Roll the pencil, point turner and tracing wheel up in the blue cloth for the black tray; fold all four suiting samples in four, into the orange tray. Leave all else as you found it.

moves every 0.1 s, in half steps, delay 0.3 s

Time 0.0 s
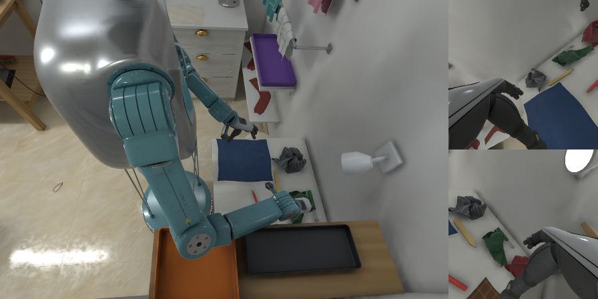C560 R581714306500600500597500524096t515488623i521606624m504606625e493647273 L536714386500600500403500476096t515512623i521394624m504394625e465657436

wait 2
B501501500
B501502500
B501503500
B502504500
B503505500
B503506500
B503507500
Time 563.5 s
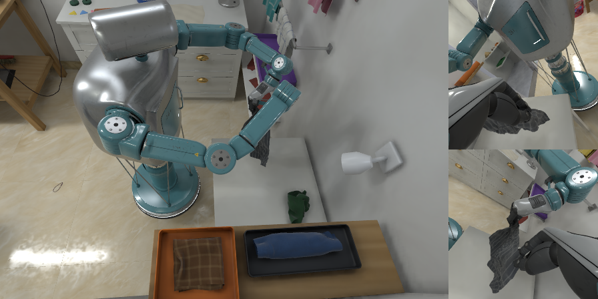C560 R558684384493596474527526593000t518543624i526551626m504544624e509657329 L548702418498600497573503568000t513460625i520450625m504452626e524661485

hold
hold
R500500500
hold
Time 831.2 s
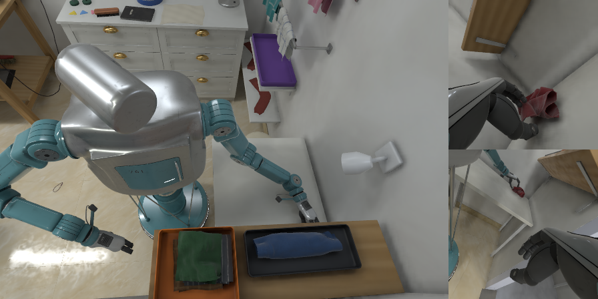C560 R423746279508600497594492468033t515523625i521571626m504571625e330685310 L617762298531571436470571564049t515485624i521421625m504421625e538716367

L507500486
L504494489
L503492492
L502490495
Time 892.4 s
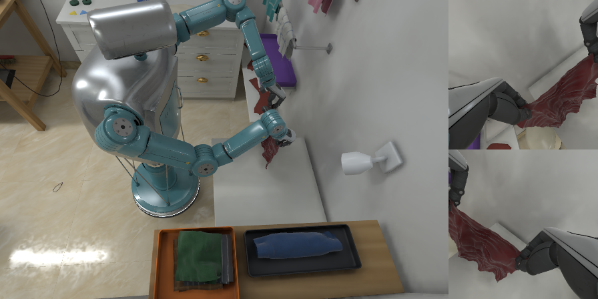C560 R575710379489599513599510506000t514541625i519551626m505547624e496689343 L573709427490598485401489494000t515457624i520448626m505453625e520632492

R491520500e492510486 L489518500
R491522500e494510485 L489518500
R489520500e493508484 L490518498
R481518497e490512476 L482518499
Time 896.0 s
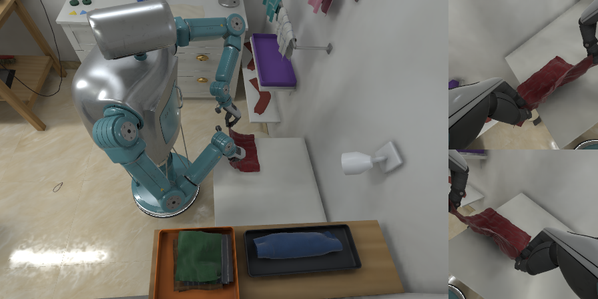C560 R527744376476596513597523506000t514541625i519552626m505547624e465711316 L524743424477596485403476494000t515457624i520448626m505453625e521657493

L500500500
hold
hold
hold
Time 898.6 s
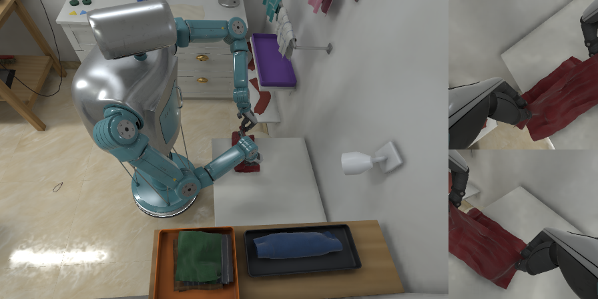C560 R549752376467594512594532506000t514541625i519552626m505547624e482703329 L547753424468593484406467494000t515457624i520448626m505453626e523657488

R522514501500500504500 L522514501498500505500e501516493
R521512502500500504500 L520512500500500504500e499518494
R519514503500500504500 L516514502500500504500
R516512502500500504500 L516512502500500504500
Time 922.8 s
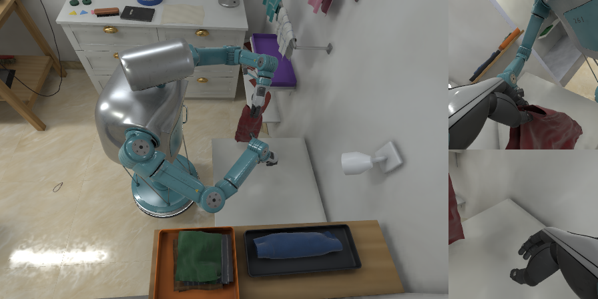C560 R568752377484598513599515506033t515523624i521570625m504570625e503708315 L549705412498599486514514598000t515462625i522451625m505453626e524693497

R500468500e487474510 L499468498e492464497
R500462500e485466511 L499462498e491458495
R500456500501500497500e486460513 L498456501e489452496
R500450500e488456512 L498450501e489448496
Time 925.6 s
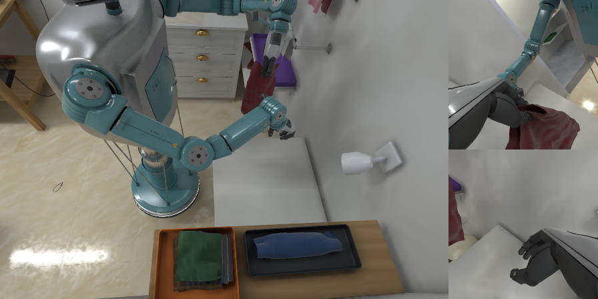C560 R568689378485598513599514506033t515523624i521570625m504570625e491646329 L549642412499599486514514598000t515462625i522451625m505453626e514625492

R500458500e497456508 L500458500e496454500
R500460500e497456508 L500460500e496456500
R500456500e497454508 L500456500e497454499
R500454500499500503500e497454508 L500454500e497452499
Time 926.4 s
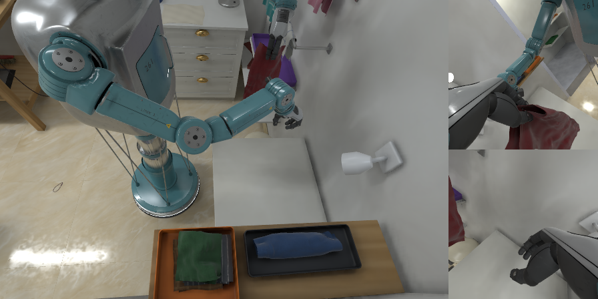C560 R568671377484598513599515506033t515523624i521570625m504570625e489627333 L549624412498599487514514598000t515462625i522451625m505453626e512605491

R500458500e497458508 L500458500e498454501
R500458500e497458508 L500458500e498454501
R500460500e496458506 L501460502e496456502
R500464500e497460508 L500464500e496458502
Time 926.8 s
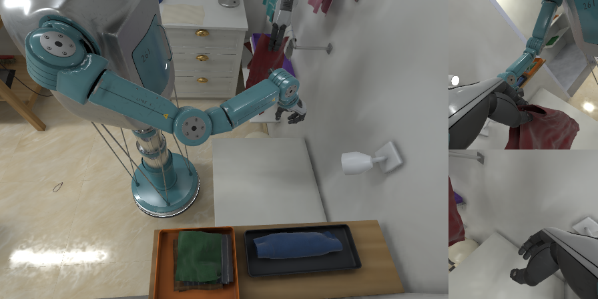C560 R568663377485598513599515506033t515523624i521570625m504570625e488619334 L549616412498599487514514598000t515462625i522451625m505453626e512596491

R500472500e497466508 L500472500e496464502
R500478500e498476505 L500480500e498474501
R500486500e498488505 L501486502e499482503
R500492500e500496504 L500490500
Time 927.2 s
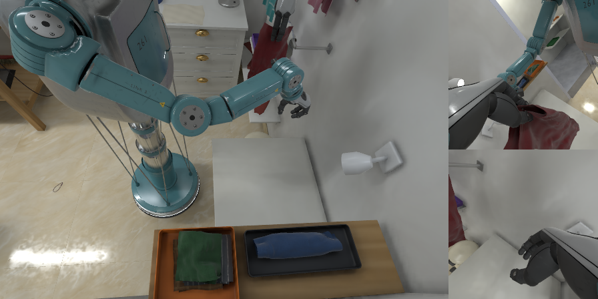C560 R568655377485598513599515506033t515523624i521570625m504570625e488611335 L549608412498599486514514598000t515462625i522451625m505453626e511587491

Re500500504
R500498500 L500498500
hold
hold
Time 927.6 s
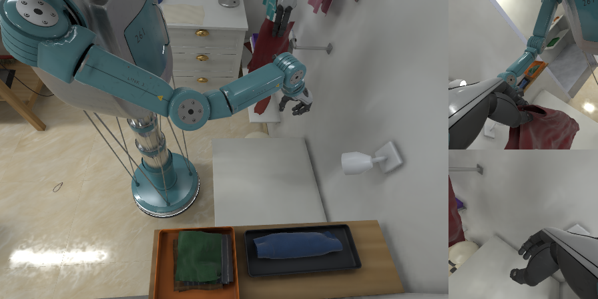C560 R568653377485598513599515506033t515523624i521570625m504570625e487609336 L549605412498599487514514598000t515462625i522451625m505453626e511585491

hold
R475504487499492498500 L497496497504502500500
R449510474500486496500 L495494493508504499500
R435516467499482494500 L492492491512504497500
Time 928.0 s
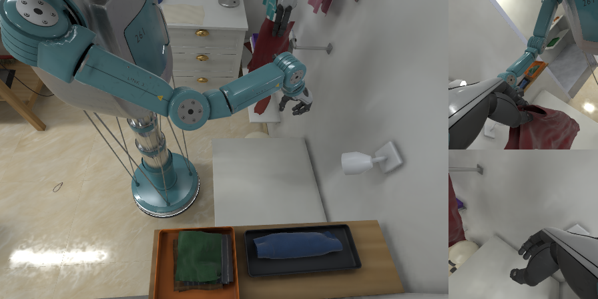C560 R568652378485598513599515506033t515523624i521570625m504570625e487609336 L549605413498599487514514598000t515462625i522451625m505453626e511585491

R436514469499482494500 L492492491512504497500
R437514471500482496500 L492492492512504497500
R440514472500482496500 L494492496512504497500
R440516472500482496500 L493492494512506497500
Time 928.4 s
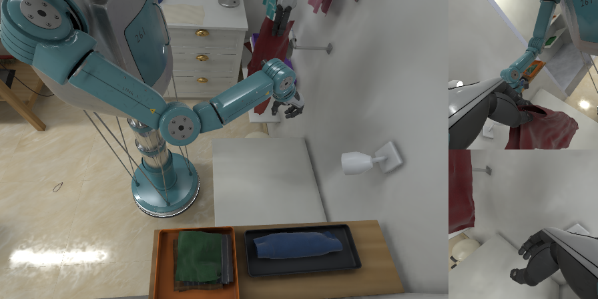C560 R557655372488599511598510517033t515523624i521570625m504570625e478619324 L548604411499600494517506598000t515462625i522451625m505453626e513582488

R439516470499482494500 L492492492512506497500
R438514468499482494500 L492492492512504497500
R439514470500482496500 L492492492512504497500
R439514470500482496500 L493494494512504497500
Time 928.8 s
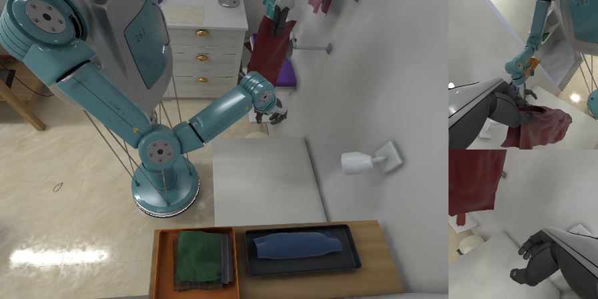C560 R545658366490599509596507528033t515523624i521570625m504570625e467624313 L547603411501600501520499598000t515462625i522451625m505453626e514579485

R439516470500482496500 L493494494512504497500
R438518477499482494500 L489494494512504497500
R434518483499480494500 L484496494512506497500
R433518486499480494500 L481496495514506496500
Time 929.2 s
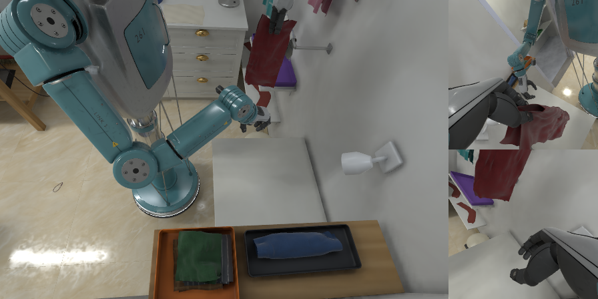C560 R532661360494599508591502541033t515523624i521570625m504570625e454626302 L545601410504599510523490597000t515462625i522451625m505453626e516576482

R433518488499480494500 L481496495514506496500
R433520488499478494500 L481496495514506496500
R433520486499478494500 L481496495514504498500
R434520485499478494500 L481496495514504498500
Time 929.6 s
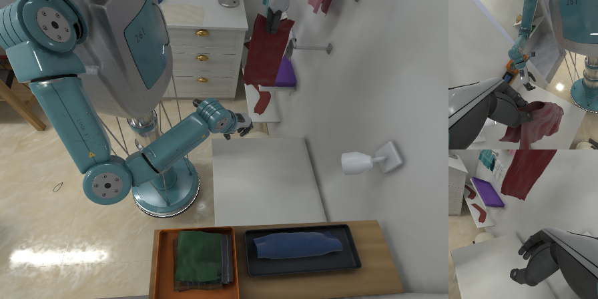C560 R519665356498600507585498553033t515523624i521570625m504570625e442625294 L542600409507598519526480594000t515462625i522451625m505453626e516573479

R433518488499478494500 L481496495514506496500
R433518488499480492500 L481496495514506496500
R438518488499482494500 L483498496512506497500
R461512491500488496500 L489498496508502499500
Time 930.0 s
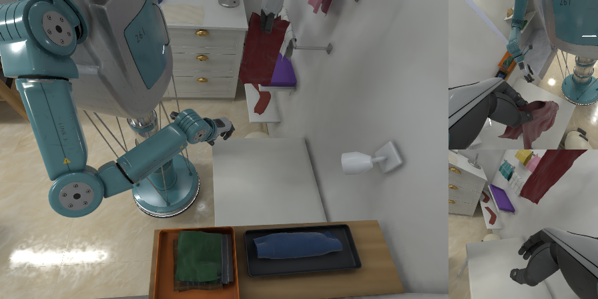C560 R505669353502600506575494566033t515523624i521570625m504570625e430620286 L538600408510595528529470591000t515462625i522451625m505453626e517570476

hold
hold
hold
R500500500
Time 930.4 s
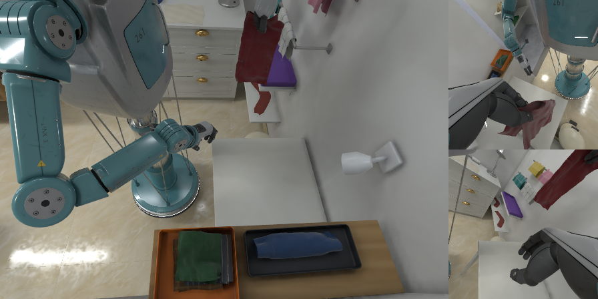C560 R494672351506600507567491574033t515523624i521570625m504570625e424615282 L535599408512593535531463587000t515462625i522451625m505453626e517569473

L498500501 B501500496
B503499489
B505497480
B508496471
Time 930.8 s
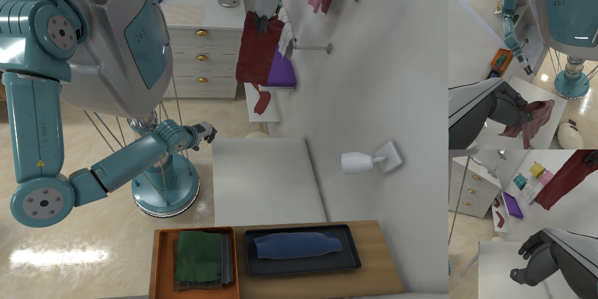C560 R495672351506600507567491574033t515523624i521570625m504570625e423615282 L535599408512593535531463588000t515462625i522451625m505453626e518569473

B510495463
L501500497 B512495455
B514494448
B516493442
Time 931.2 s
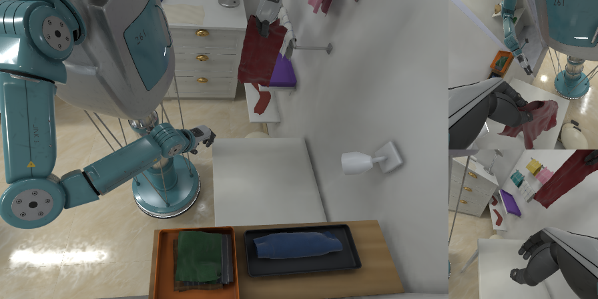C560 R493672345507600506572491569033t515523624i521570625m504570625e416615280 L537599399515593534537463585000t515462625i522451625m505453626e526569463

B517491436
B518490430
B519490426
B520490423
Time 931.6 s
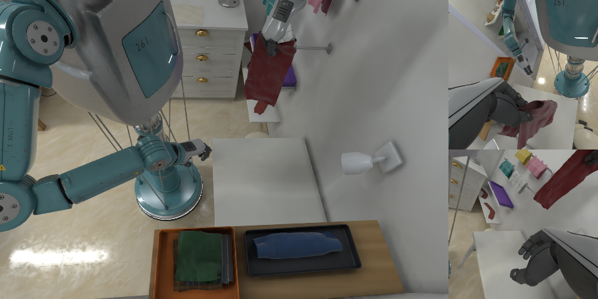C560 R488672331508600505582491556033t515523624i521570625m504570625e401615280 L541599377520593531550463578000t515462625i522451625m505453626e541569441

B520490421
B521489419
B521489418
B521489418
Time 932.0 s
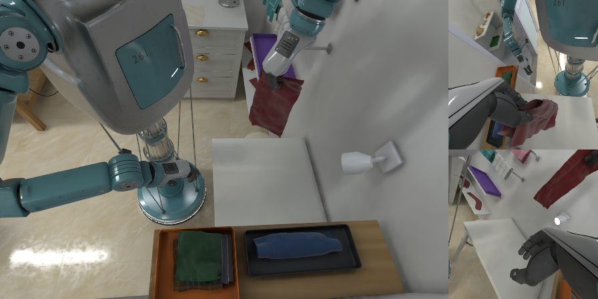C560 R477672312508600503593491536033t515523624i521570625m504570625e380615283 L539599345526593526567463565000t515462625i522451625m505453626e554569407

B521489420
B521490422
B519490425
B518491430
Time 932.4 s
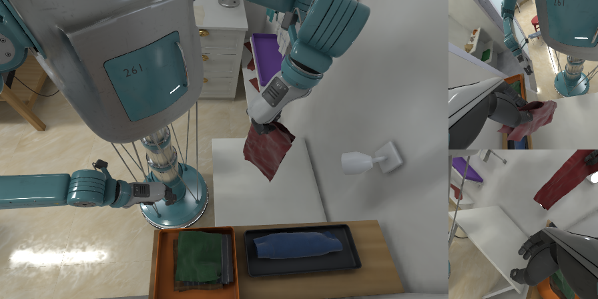C560 R461672296509600501599491512033t515523624i521570625m504570625e360615291 L529599312532593519581463546000t515462625i522451625m505453626e559569369

B517491435
B516492440
B514493446
B512495453
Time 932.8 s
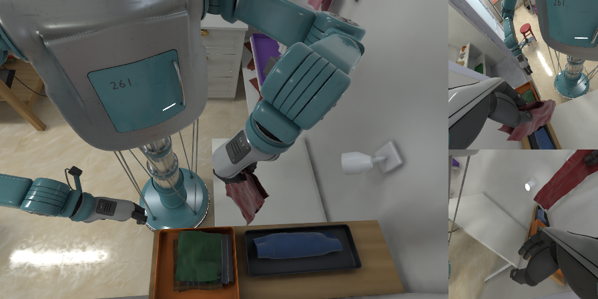C560 R444672285509600499599491490033t515523624i521570625m504570625e344615303 L514599286535593511589463527000t515462625i522451625m505453626e555569336

B510495461
B509496469
B506497477
B504499486
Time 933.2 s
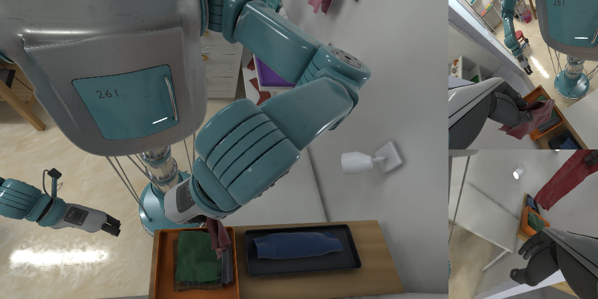C560 R430672280509600498596491475033t515523624i521570625m504570625e335615312 L499599270537593505592463513000t515462625i522451625m505453626e549569314

hold
hold
hold
hold
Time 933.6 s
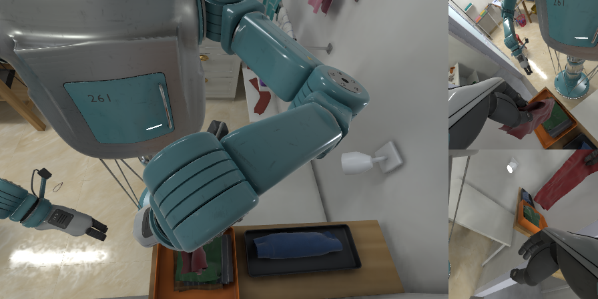C560 R425672278509600497595491469033t515523624i521570625m504570625e333615315 L493599264537593503593463507000t515462625i522451625m505453626e546569307

hold
hold
hold
hold
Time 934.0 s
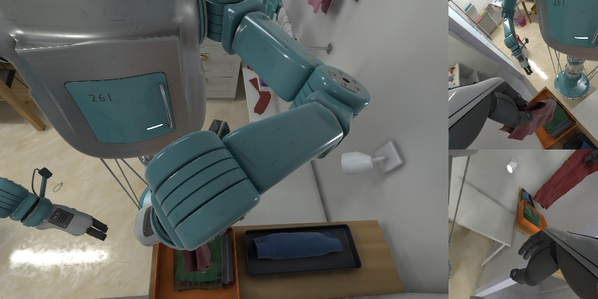C560 R425672279508600497595491469033t515523624i521570625m504570625e333615315 L494599265537593503593463507000t515462625i522451625m505453626e547569307

hold
hold
hold
hold
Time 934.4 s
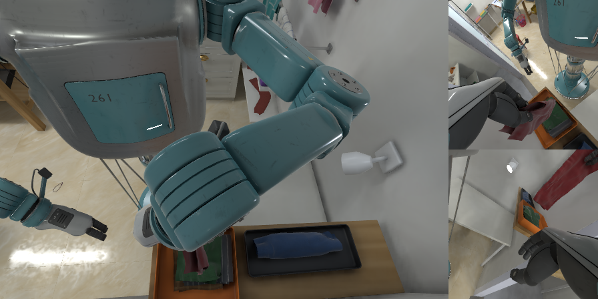C560 R425672279508600497595491469033t515523624i521570625m504570625e333615315 L494599265537593503593463507000t515462625i522451625m505453626e547569307

hold
hold
hold
hold
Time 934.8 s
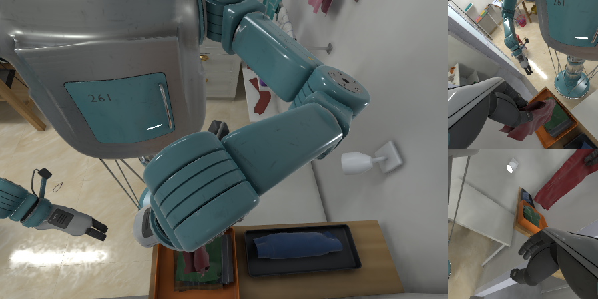C560 R425672279508600497595491469033t515523624i521570625m504570625e333615315 L494599265537593503593463507000t515462625i522451625m505453626e547569307

hold
hold
hold
hold
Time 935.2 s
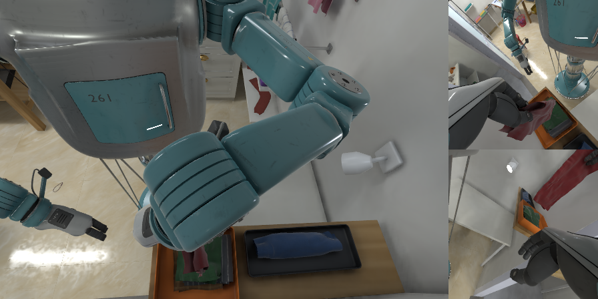C560 R425672279508600497595491469033t515523624i521570625m504570625e333615315 L494599265537593503593463507000t515462625i522451625m505453626e547569307

hold
hold
hold
hold
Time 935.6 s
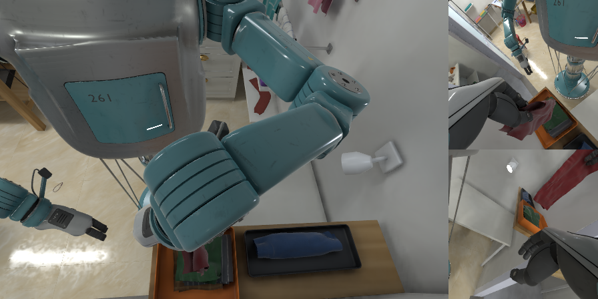C560 R425672279508600497595491469033t515523624i521570625m504570625e333615315 L494599265537593503593463507000t515462625i522451625m505453626e547569307

hold
hold
hold
hold
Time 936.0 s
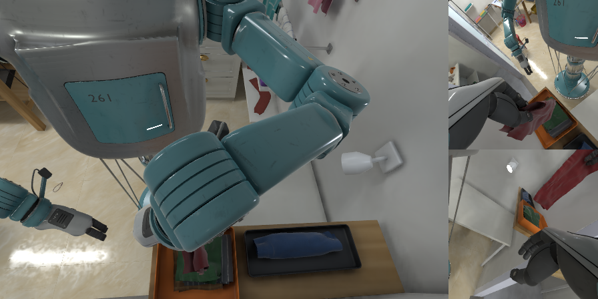C560 R425672279508600497595491469033t515523624i521570625m504570625e333615315 L494599265537593503593463507000t515462625i522451625m505453626e547569307

hold
hold
hold
hold
hold
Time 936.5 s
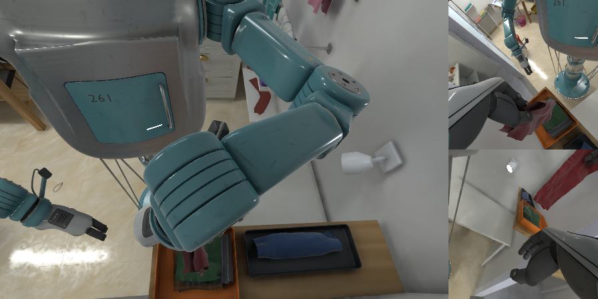C560 R425672279508600497595491469033t515523624i521570625m504570625e333615315 L494599265537593503593463507000t515462625i522451625m505453626e547569307

L491506500499504494500
L485514500500506489500
L479516498500506485500
L479516498500506485500
L480516500500508485500
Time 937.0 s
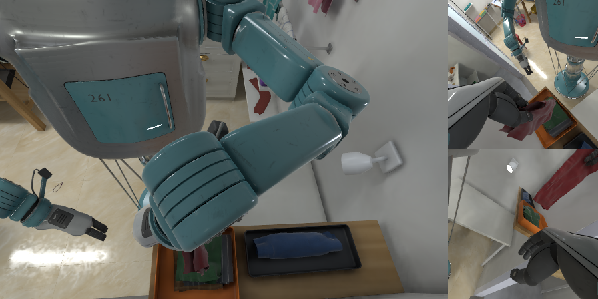C560 R425672279508600497595491469033t515523624i521570625m504570625e333615315 L493600264540592502592460506000t515462625i522451625m505453626e545568306

L480518500501508487500
L480518500501508487500
L480516500500508485500
L480516500500508485500
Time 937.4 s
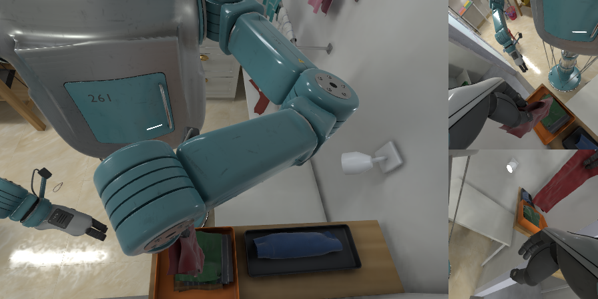C560 R425672279508600497595491469033t515523624i521570625m504570625e333615315 L488604264550586500586450501000t515462625i522451625m505453626e539568303

L482516499499506487500e474488490
L488510499499504494500
hold
L500500500500500500500
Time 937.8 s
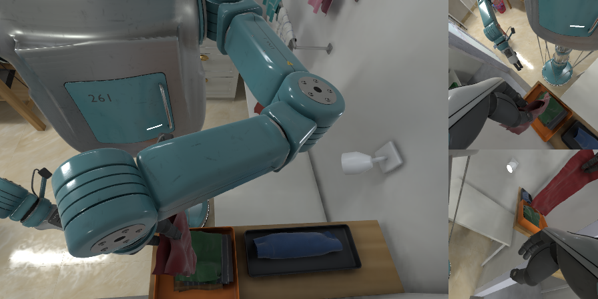C560 R425672279508600497595491469033t515523624i521570625m504570625e333615315 L485607264558581497581442496000t515462625i522451625m505453626e533567300

hold
hold
hold
hold
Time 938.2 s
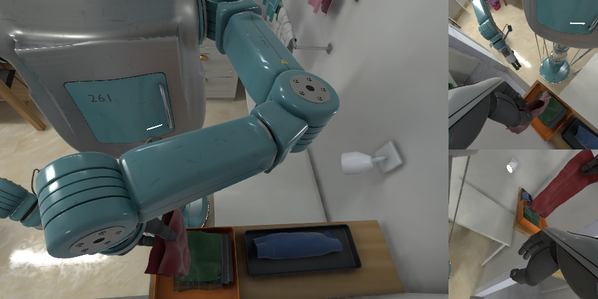C560 R425672279508600497595491469033t515523624i521570625m504570625e333615315 L484608264560580497580440496000t515462625i522451625m505452626e532566300

hold
hold
hold
hold
